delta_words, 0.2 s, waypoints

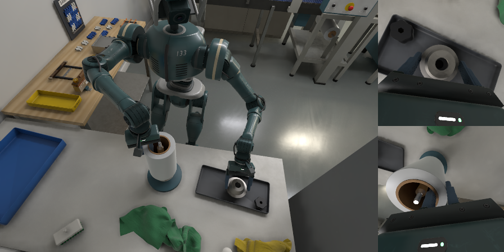R -140 662 382, 1 100 0, -96 1 -27, 24. L 253 890 328, -5 83 -56, -100 -1 8, 92. Base. Camera 938, 3 80 60, 100 -3 0

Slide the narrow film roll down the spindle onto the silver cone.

R down 31 away 1 tipright 1 close 24 L up 1 away 1 tipaway 0 B500500500
